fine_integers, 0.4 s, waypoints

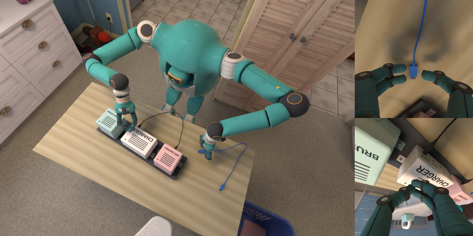R 513 -84 961, 41 30 -86, -58 81 0, 0, tips 0 -6 145, 12 3 146, -12 3 146. L 398 293 855, 3 3 -100, 81 58 5, 27, tips 0 23 129, 12 -21 131, -12 -21 130. Base. Camera 751 238 1752, -45 -16 -88, -45 89 7
51350,-8376,96084,-8081,25015,2189,0,0,-553,14504,1152,302,14581,-1151,300,14616,39844,29293,85480,14267,27810,672,2692,0,2269,12941,1152,-2133,13075,-1151,-2133,13029,0,0,0

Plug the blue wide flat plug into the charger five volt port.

51351,-8377,96082,-8080,25015,2187,0,0,-354,14410,1152,116,14525,-1152,128,14587,39917,29312,82574,14266,27810,673,2680,0,2260,12943,1152,-2143,13066,-1152,-2144,13021,0,0,0
